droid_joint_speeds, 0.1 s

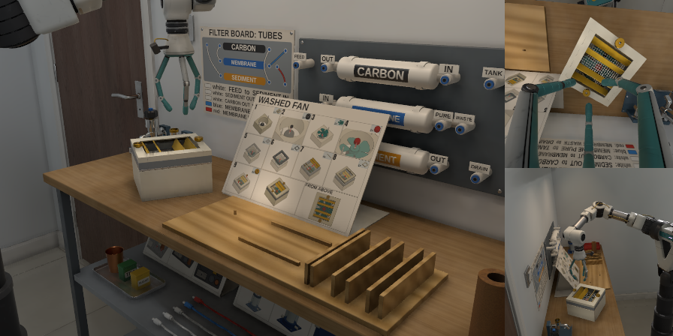R joints 116 44 -125 90 -72 74 174, 550 -214 235, 1 0 -100, 71 71 0, 59, tips 0 -37 200, 31 18 199, -31 18 200. Torso joints 478. Base. Camera -600 -951 513, 86 39 -32, 41 -91 -1

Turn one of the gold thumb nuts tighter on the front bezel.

[0.34, -0.14, -0.44, 0.10, 0.30, -0.22, -0.07, 0.66, 0.000, 0.000, 0.000, 0.000, 0.000, 0.000, 0.000, 0.000, 0.000, 0.006, 0.000, 0.000, 0.00]
